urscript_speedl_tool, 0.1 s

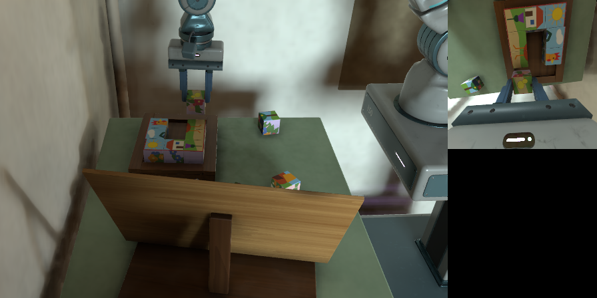R -47 505 900, -1 100 1, -100 -1 2, 39. Camera 612, 2 58 81, 100 -3 0

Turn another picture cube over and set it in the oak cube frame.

speedl(in_tool([0.000, 0.007, 0.028, 0.06, 0.08, 0.00]), a=5)
rq_move(188)
